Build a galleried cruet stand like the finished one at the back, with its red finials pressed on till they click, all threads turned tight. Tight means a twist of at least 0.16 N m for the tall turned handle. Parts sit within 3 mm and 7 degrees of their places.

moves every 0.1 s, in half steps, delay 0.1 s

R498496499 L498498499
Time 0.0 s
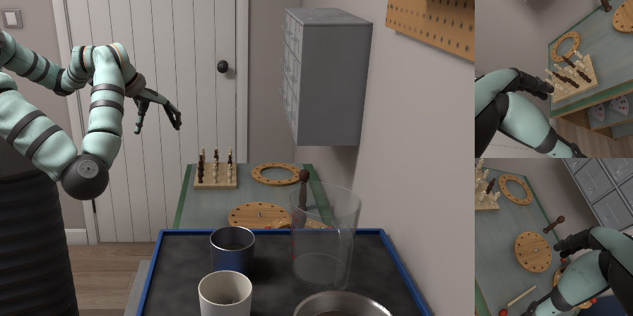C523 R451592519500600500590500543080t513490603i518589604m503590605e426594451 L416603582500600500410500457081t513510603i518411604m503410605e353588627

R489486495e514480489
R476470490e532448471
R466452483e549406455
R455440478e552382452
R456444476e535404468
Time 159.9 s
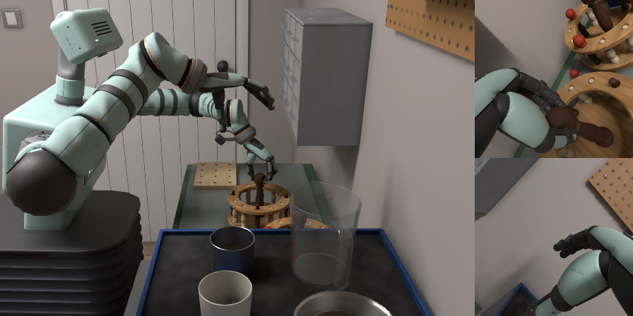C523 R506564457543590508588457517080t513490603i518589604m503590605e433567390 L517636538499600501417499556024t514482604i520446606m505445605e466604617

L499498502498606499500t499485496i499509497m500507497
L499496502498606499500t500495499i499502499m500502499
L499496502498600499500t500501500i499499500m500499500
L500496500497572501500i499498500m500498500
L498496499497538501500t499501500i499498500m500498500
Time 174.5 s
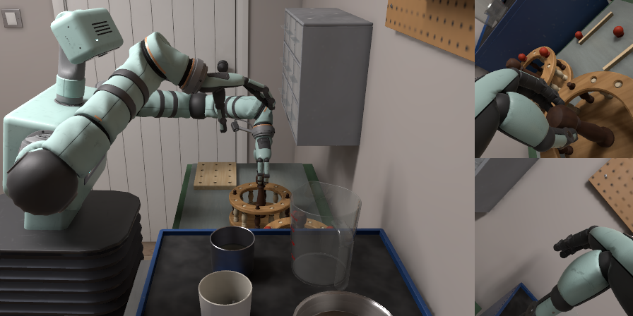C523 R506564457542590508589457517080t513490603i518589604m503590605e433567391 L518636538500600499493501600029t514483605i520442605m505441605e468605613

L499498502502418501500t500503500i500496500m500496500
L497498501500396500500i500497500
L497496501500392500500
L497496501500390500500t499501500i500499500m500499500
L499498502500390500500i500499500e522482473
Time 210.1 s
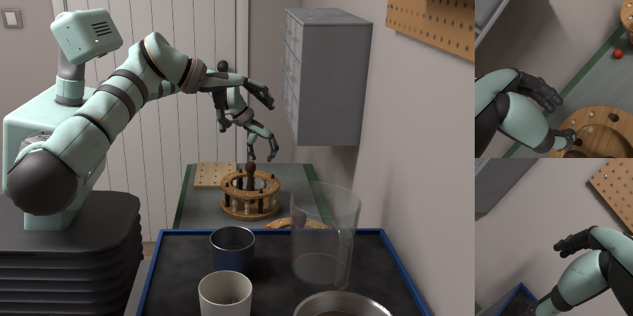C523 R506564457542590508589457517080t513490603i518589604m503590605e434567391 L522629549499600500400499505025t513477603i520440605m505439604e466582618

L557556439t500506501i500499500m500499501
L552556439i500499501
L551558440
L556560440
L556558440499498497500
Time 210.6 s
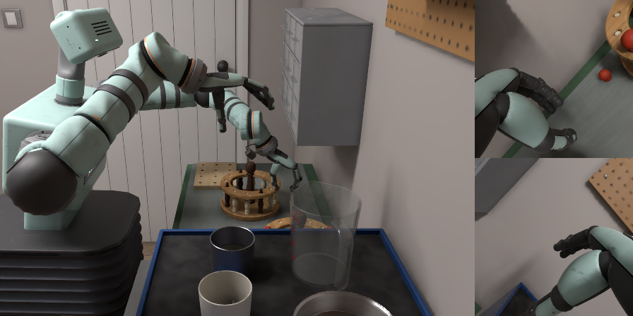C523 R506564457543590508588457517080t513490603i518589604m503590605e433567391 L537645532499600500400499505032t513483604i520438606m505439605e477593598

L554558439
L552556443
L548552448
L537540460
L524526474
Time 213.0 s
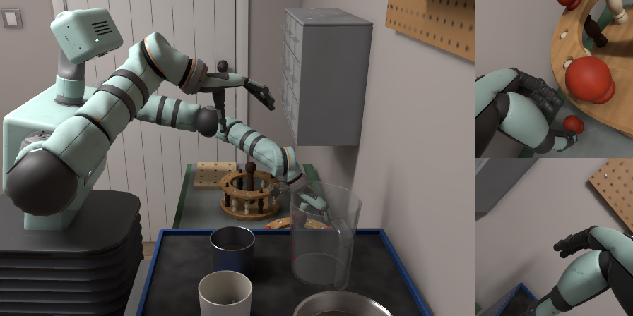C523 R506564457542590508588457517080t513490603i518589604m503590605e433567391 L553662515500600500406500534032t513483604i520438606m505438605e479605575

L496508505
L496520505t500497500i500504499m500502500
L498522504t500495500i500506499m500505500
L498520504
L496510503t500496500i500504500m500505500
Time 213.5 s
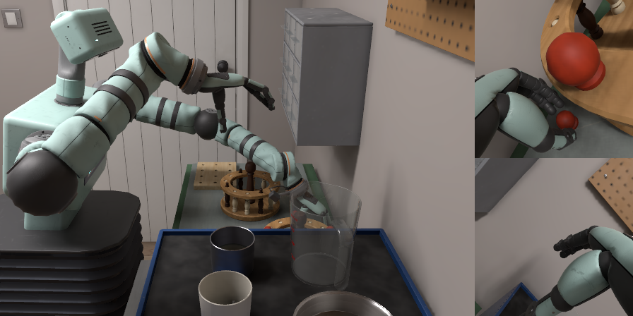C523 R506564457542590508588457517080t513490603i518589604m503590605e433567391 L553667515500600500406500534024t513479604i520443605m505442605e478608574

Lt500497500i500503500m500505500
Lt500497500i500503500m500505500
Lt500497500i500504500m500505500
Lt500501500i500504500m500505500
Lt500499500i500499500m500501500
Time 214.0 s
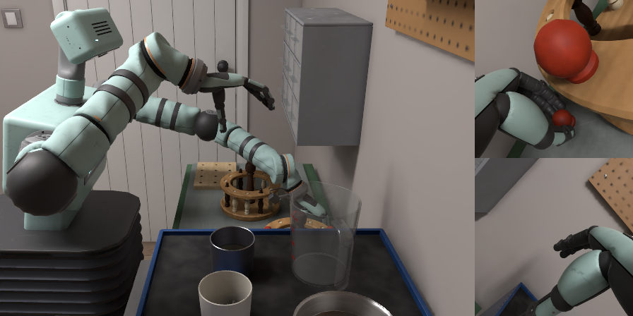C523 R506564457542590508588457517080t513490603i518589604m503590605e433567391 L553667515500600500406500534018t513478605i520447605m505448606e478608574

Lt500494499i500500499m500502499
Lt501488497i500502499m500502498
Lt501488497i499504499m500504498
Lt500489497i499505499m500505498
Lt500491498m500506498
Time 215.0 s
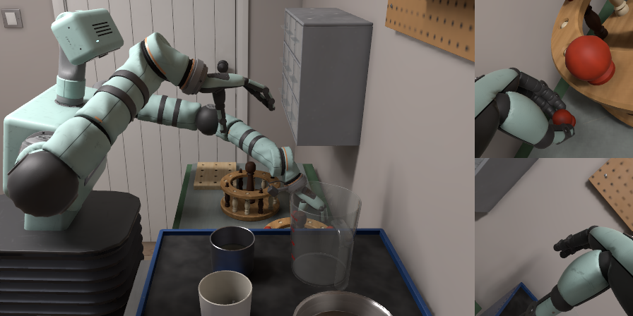C523 R506564457542590509588457517080t513490603i518589604m503590605e433567391 L550660520500600500405500533016t513476604i520447605m505448605e479604583

L455452587499494502500
L454454591499496502500
L455456592499496502500
L456456590499494502500t500489497i500505499e463464585
L454456591
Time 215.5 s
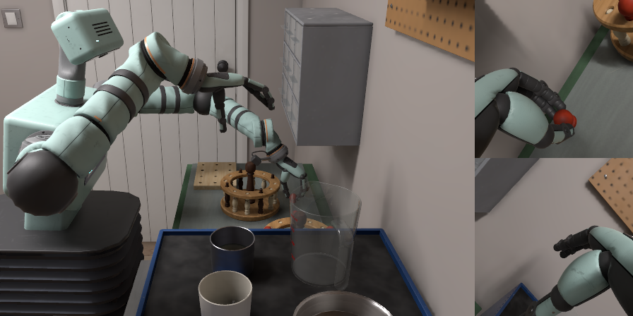C523 R506564457542590508588457517080t513490603i518589604m503590605e433567391 L539648545501600499404501528015t513476604i520447605m505448605e471595611

L454458591501496503500
L456462590501494503500
L460470583
L468486560500498500500
L480502537500498500500
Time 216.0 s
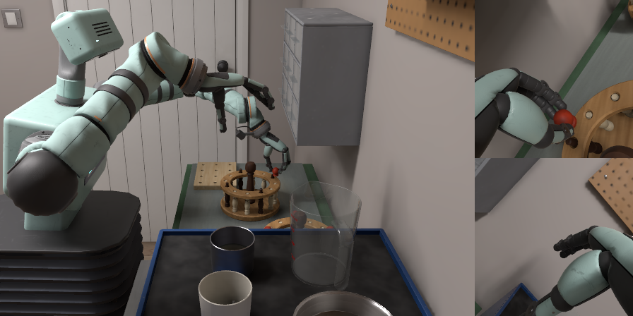C523 R505564457543590508588457517080t513490603i518589604m503590605e433567391 L529640567501600500403501525015t513475604i520448605m505448605e457588629

L492504516
L498500504
hold
hold
hold
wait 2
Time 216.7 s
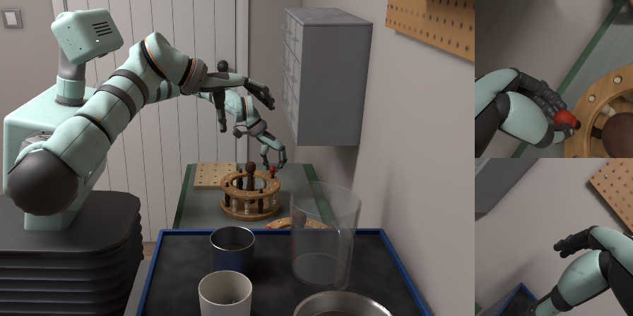C523 R506564457542590508588457517080t513490603i518589604m503590605e433567391 L528641569500600500403500524015t513475604i520448605m505448605e456588630

hold
L498498499
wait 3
L500498500
L501502503
L501506503
L499508502
L497508501
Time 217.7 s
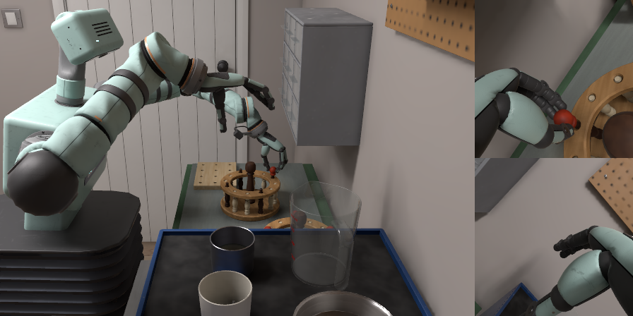C523 R506564457542590508588457517080t513490603i518589604m503590605e433567391 L529642569500600500403500524015t513475604i520448605m505448605e456589630

L498508499
L498504499t501495499i499503499m500503499
Lt500499500i500501500m500501500
L497498501t500501500i500499500m500499500
Lt500501500i500498500m500498500
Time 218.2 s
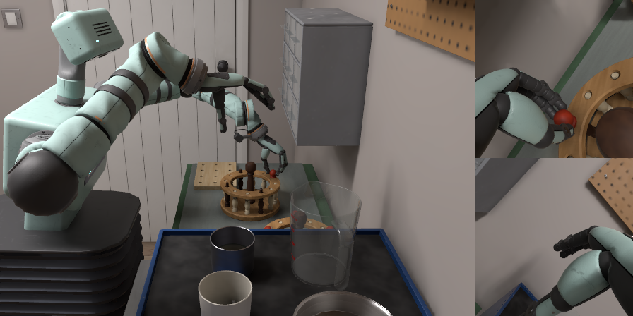C523 R506564457542590508588457517080t513490603i518589604m503590605e433567391 L529644569500600500403500524017t513477605i520447605m505448605e456590630

Lt500502500i500497500m500497500
Lt500503500i500497500m500497500
Lt500504500i500496500m500496500
Lt500502500m500496500
hold
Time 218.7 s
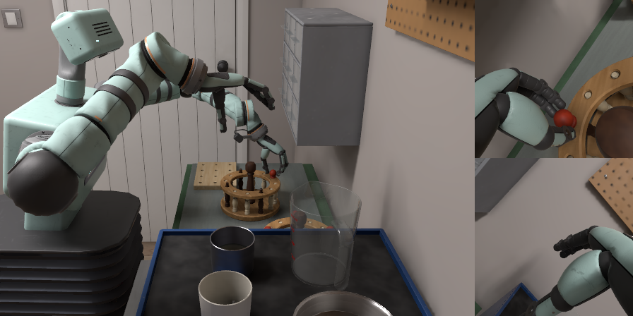C523 R506564457542590508588457517080t513490603i518589604m503590605e433567391 L529644569500600500403500524025t513480605i520443605m505444605e456590630

L498492499m500498500
L498486499t500498500m500501500
L497482501t500494500i500505500m500506500
L496480503
L496482503t500495500m500506500
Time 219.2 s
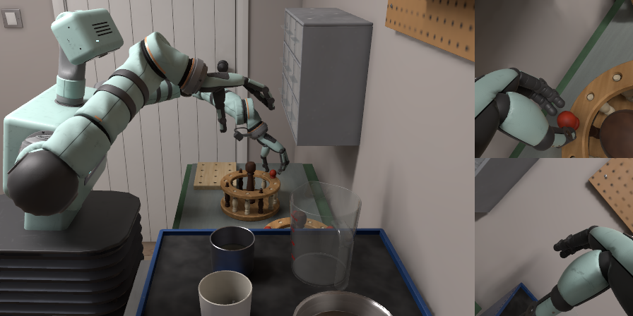C523 R506564457542590508588457517080t513490603i518589604m503590605e433567391 L529642569500600500403500524021t513478605i520444605m505444606e456588630

L497484501t500495500i500505500m500506500
Lt500495500i500505500m500506500
Lt500495500i500505500m500506500
Lt500495500i499505500m500506500
L497500501t499495500i499505500m500506500
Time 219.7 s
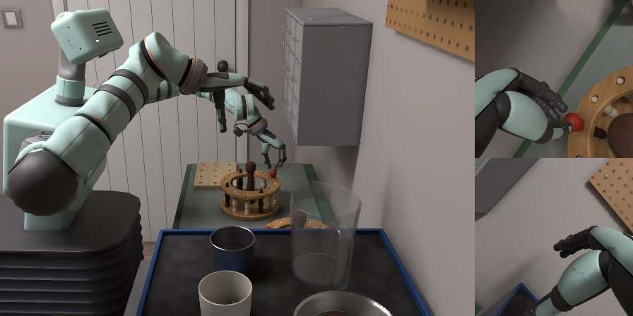C523 R506564457542590508588457517080t513490603i518589604m503590605e433567391 L528640569500600500403500524006t513470605i520451605m505453606e456588630

L497504501t499495500i500505500
L498506499t500495500i500506500
L498506499t501495498i500503499m500503498
L497508501t501492497i499504498m499505498
L497510501
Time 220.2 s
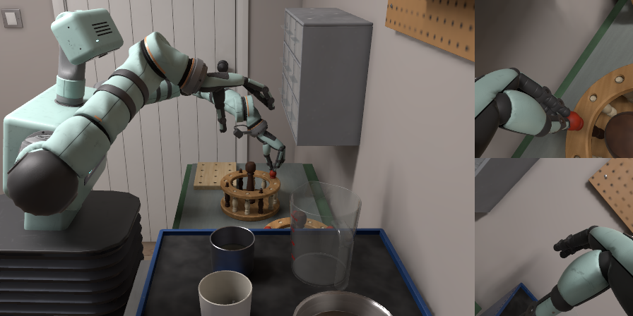C523 R505564457543590508588457517080t513490603i518589604m503590605e433567391 L529641569500600500403500524000t513466605i520457606m506458605e456588630

L497514501i499504499
L499516502t501492498
L499520502
L497522501501500503500
hold
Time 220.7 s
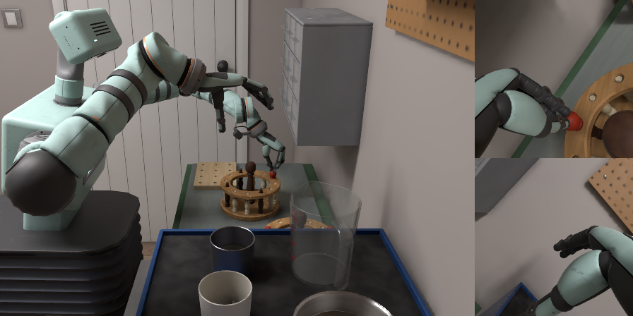C523 R505564457543590508588457517080t513490603i518589604m503590605e434567391 L529642569501600500403501524000t512465605i521456606m505461605e456589630

hold
hold
hold
hold
hold
hold
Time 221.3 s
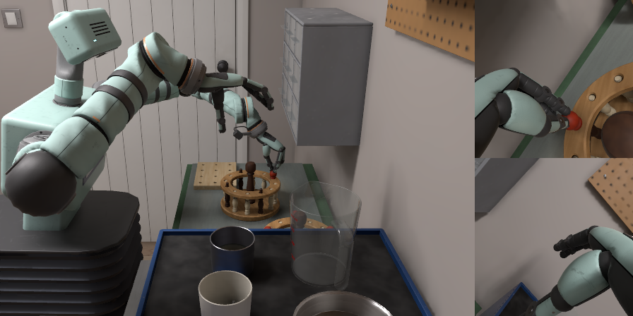C523 R505564457543590508588457517080t513490603i518589604m503590605e434567391 L529642569501600500403501524000t512465605i521455606m505461605e456589630

hold
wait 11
L498496504
L497472501i498505498
L492456494t500500499i499499499m501497500
L479446483t499511501i501489501m501486501
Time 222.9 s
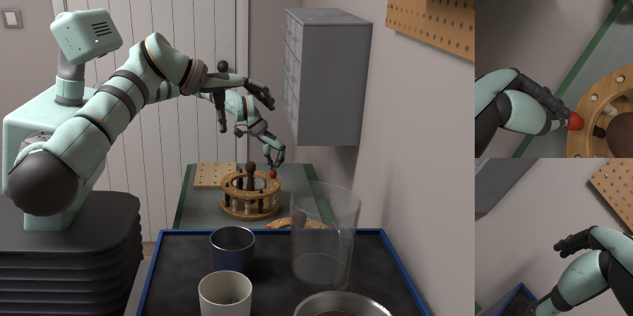C523 R506564457542590508589457517080t513490603i518589604m503590605e434567391 L529639569500600500403500524000t513463604i520457605m505460605e456586630

L460446463500504500500t499519500i500483500m501481500
L444454442500506500500i500484500m500481500
L436478431500508500500
L431504427500508500500m500495500e520494481
L430524428499508502500
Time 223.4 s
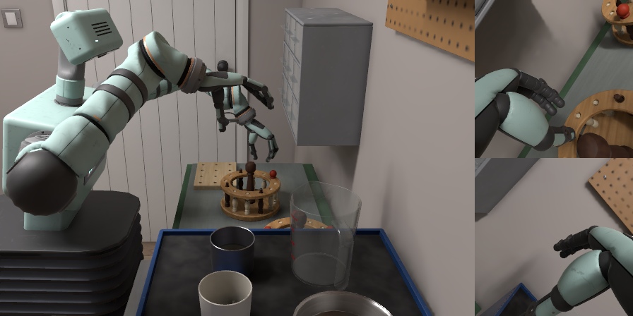C523 R505564457543590508588457517080t513490603i518589604m503590605e434567391 L515629555500600500404500528030t512481604i520439605m505439605e458581628

L432536429499508502500
L433540432500508500500
L433542432500508500500
L434542430499508502500
L432540429499508502500
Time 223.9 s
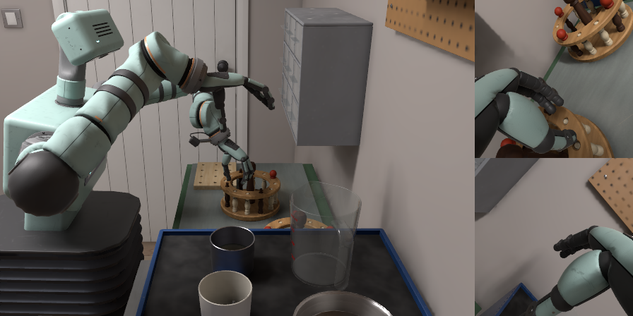C523 R505564457543590508588457517080t513490603i518589604m503590605e434567391 L497640536500600500406500535032t512483604i520439605m506439605e468588617

L433540432500508500500
L433540432500508500500
L433540432500508500500
L433540432499508502500
L437538434499508502500
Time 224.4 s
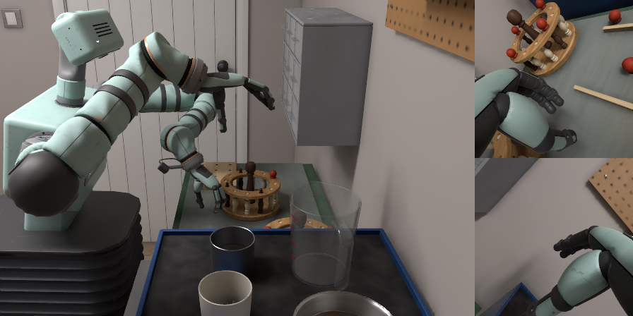C523 R506564457542590508589457517080t513490603i518589604m503590605e434567391 L478651517500600500409500542032t512483604i520439605m506439605e477599596

L440536440500506500500
L451528454500506500500
L467518468
L483508485
hold
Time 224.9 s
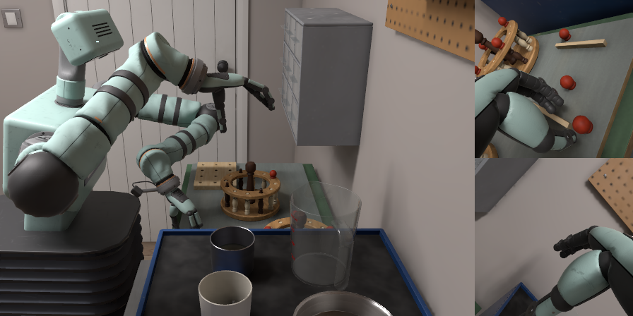C523 R506564457542590508588457517080t513490603i518589604m503590605e434567391 L466660504500600501411499546032t512483604i520439605m506439605e479606580

hold
hold
hold
hold
L498502504498510499500
L498510504498518499500
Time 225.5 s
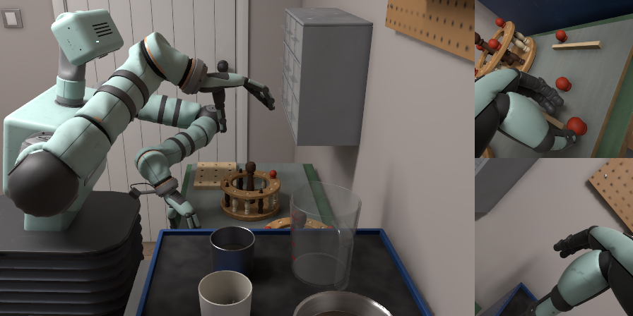C523 R506564457542590508588457517080t513490603i518589604m503590605e434567391 L466660504500600500412500547032t512483604i520439605m506439605e478607582

L498518504500514500500
L498522504500508500500t500497500i500503500m500503500
L496524503t500495500i500505500m500505500
L497522501i500505500m500505500
L497512501t500496500i500505500m500505500
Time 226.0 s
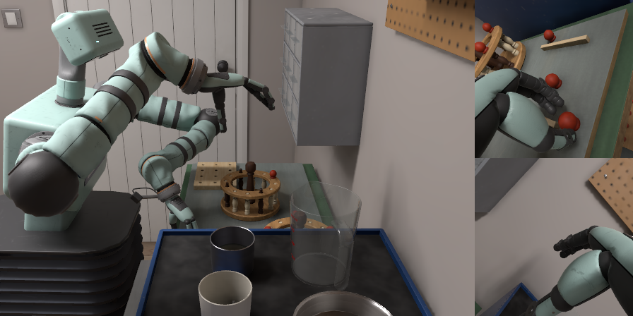C523 R506564457542590508588457517080t513490603i518589604m503590605e434567391 L466666504500600500417500555026t512480604i520442605m506442605e477611585

Lt500496500i500505500m500505500
Lt500496500i500505500m500505500
Lt500501500i500506500m500501500
Lt500499500i500501500m500501500
Lt501494499i499502499m500503499
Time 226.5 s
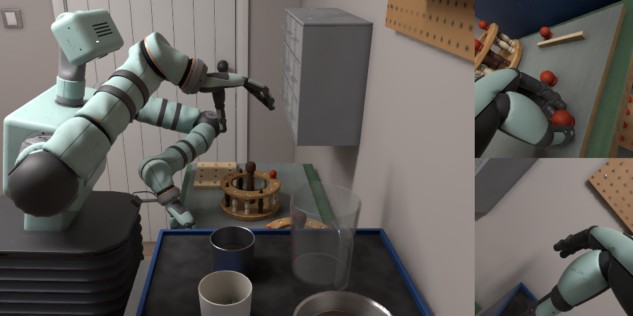C523 R506564457542590508588457517080t513490603i518589604m503590605e434567391 L465667504500600500417500555019t512478605i521448606m506446606e477612585

Lt501489497i499503498m500505498
Lt501493498i499502499m500503499
Lt501493498
Li499503499m499504498
Lt500493498
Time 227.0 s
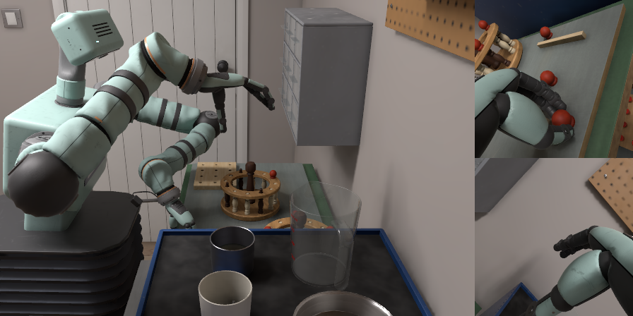C523 R506564457542590508588457517080t513490603i518589604m503590605e434567391 L465667504500600500417500555017t513476604i520447605m506446606e477612585

L499494502t500492498
L501476507
L506456519500498500500i500504499
L520452545500492500500e500452547
L535456570500486500500t501491498
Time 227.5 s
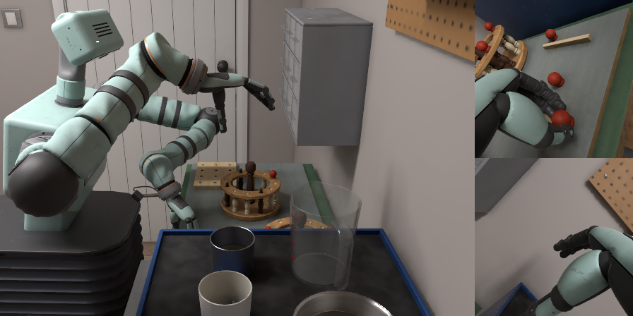C523 R506564457542590509588457517080t513490603i518589604m503590605e434567391 L467661507500600500416500554017t512476604i520447605m505447605e477605590

L542456583500482500500
L545458586500482500500t501490498i499504499m500505499
L545458586500484500500i499505499
L543458585500482500500t501490497m500505498
L543458585503482499500
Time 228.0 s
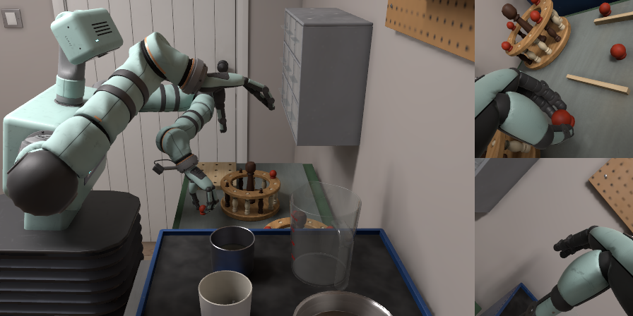C523 R506564457542590508588457517080t513490603i518589604m503590605e433567391 L480650530500600499408500540016t512476604i520447605m505447606e469592615

L543458585503482499500
L542458583500484500500
L539462575500486500500
L527482553501488498500
L514500531
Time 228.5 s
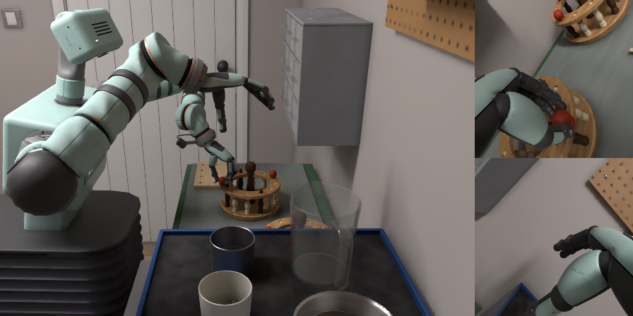C523 R506564457543590508588457517080t513490603i518589604m503590605e433567391 L492640551500600499403500526016t513476604i520447605m505447605e455583631

L506504514502498501500
hold
hold
hold
L496500498
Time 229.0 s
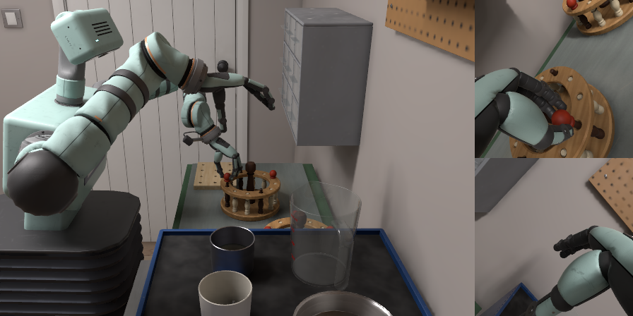C523 R506564457542590508588457517080t513490603i518589604m503590605e433567391 L493641554500600500403500524016t513476604i520447605m505447605e454583632

L497504496
L499506497
L498508499
L497508501
L497508501
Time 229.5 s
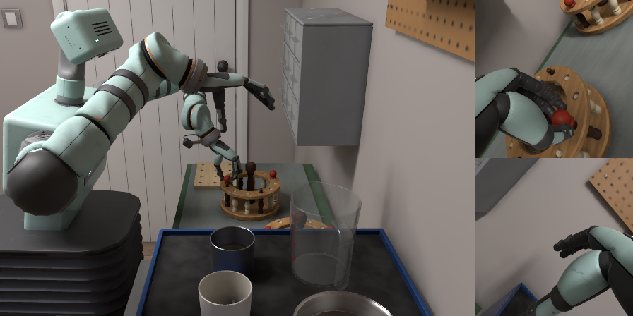C523 R506564457542590508588457517080t513490603i518589604m503590605e433567391 L493643553500600500403500524016t513476604i520447605m505447605e455585631

L497506501t500495499i499503499m500502499
Lt499500500i500501500m500501500
Lt500501500i500499500m500499500
Lt500501500i500498500m500498500
Lt501502500i500497500m500497500
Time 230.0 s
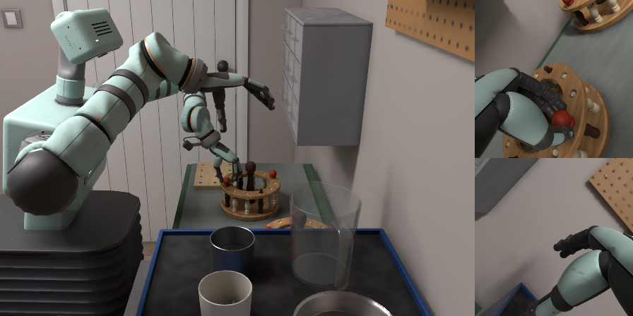C523 R506564457542590508588457517080t513490603i518589604m503590605e433567391 L493644553500600500403500524019t512478604i520446606m505445605e455585631

Lt500503500i500497500m500497500
Li500496500m500497500
Lt500501500i500496500m500497500
L498494499
L498488499
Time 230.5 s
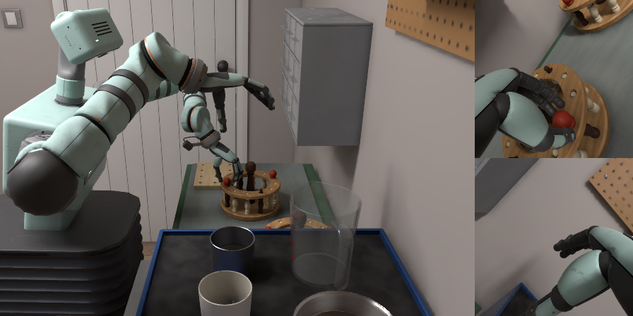C523 R506564457542590508588457517080t513490603i518589604m503590605e433567391 L493644553500600500403500524026t512480604i520441606m505441605e455585631

L497482501t500495500i500506500m500505500
L496480503
L496482503t500495500i500506500
L497484501t500496500i500507500m500505500
L497488501t500496500i500506500m500505500
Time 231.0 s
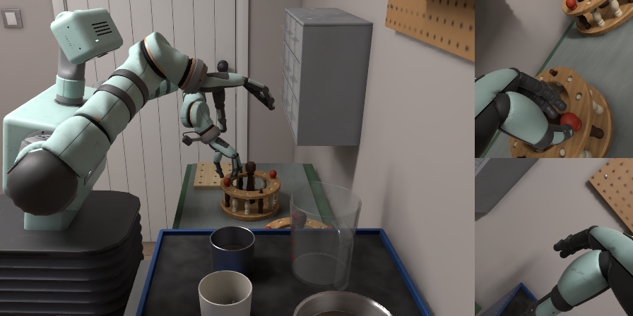C523 R506564457542590508588457517080t513490603i518589604m503590605e433567391 L493640554500600500403500524015t512475604i520448606m505446605e454583631

L499494502498498499500t500496500i500507500m500505500
L500498500t500496500i500507499m500505500e502496496
L498502499500500500500t500496500i500507499m500505500
L497504501t500496500m500505500
L497506501t500496500m500505500
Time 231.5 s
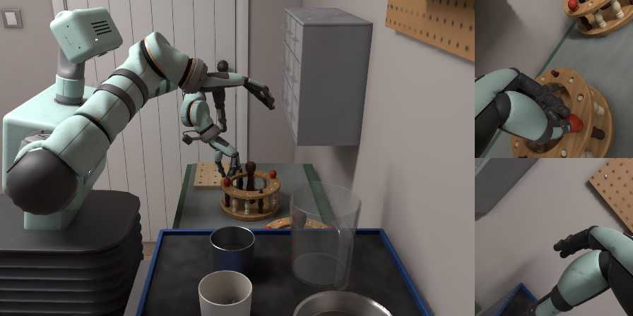C523 R506564457543590508588457517080t513490603i518589604m503590605e433567391 L493641554500600500403500524001t513469604i520458605m505454606e454582631

L497506501t500496500m500504500
L497508501t500495500
L497510501t501495498i499502499m500502499
L498514499t501493497i498503499
L498518499
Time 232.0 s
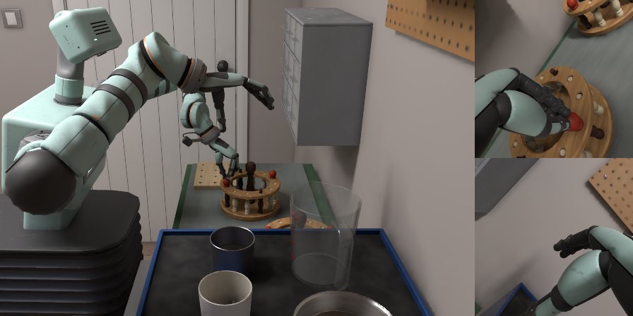C523 R505564457543590508588457517080t513490603i518589604m503590605e433567391 L493641554501600500403501524000t513467604i521458605m505458605e454583631

L497522501m500501499
L496522503i499503499
hold
hold
hold
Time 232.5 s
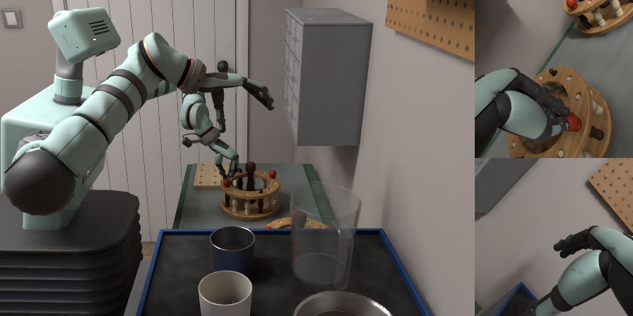C523 R505564457543590508588457517080t513490603i518589604m503590605e434567391 L493642554501600500403501524000t512467604i521455606m505460603e454584631

hold
hold
hold
hold
hold
L497494501
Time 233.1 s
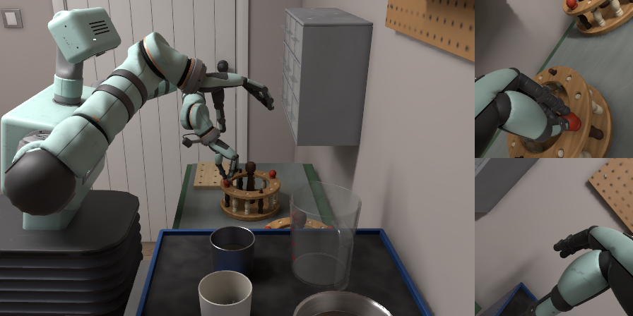C523 R505564457543590508588457517080t513490603i518589604m503590605e434567391 L493642554501600499403501524000t512467604i521455606m505460603e454584631

L496474498t501494499
L499468484t501500499i499499499m501495501
L498478463501502498500t500511501i502488501m501487502
L499500433500504500500t500517501i502484501m500482501
L502516410500504500500t500516501i500483500m500484501
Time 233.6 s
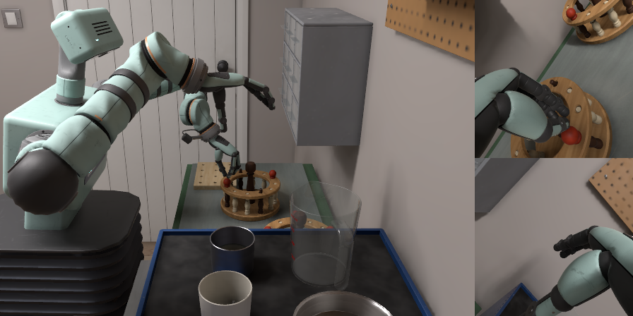C523 R505564457543590508588457517080t513490603i518589604m503590605e433567391 L493638545500600500403500525011t513473604i521449606m506448605e461582625

L506524401500504500500
L506526396500506500500
L503526397498506499500t500502500e554524402
L503524397498506499500e544524401
L504524400
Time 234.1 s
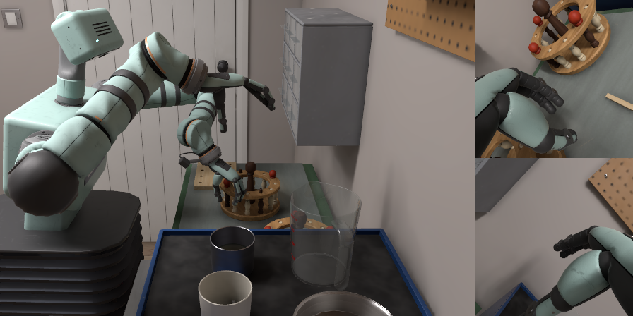C523 R506564457542590508589457517080t513490603i518589604m503590605e434567391 L495646517499600501405499530032t513483604i520439605m505439605e477589598

L504522400498504499500
L503524397499506497500
L505526398499506497500
L505526398498506499500
L504524400498506499500
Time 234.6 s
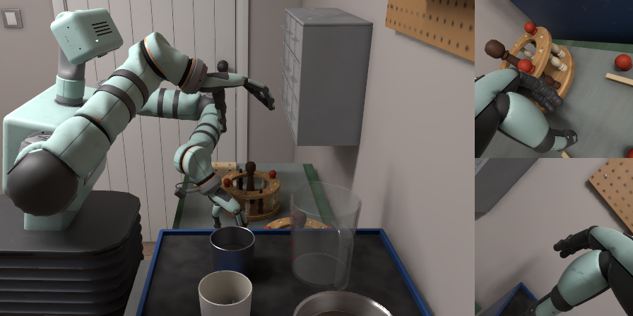C523 R506564457542590508589457517080t513490603i518589604m503590605e433567391 L496654488500600501406499534032t513483604i520438605m505439605e480597570

L505524402496504498500
L505522411496504498500
L503516430498504499500
L503510453
L502504479
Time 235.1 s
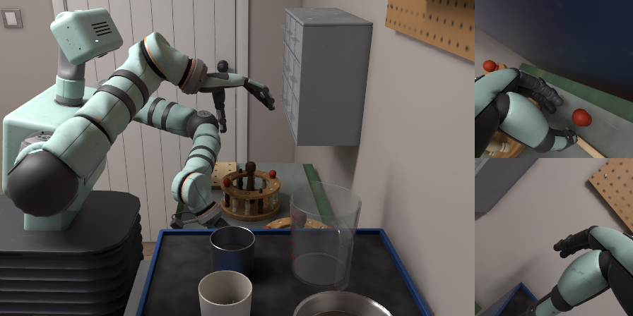C523 R506564457542590508588457517080t513490603i518589604m503590605e434567391 L497659466500600501407499537032t513483604i520438605m505439605e475602549

hold
L499496502498502499500
hold
L499498502
L499500502
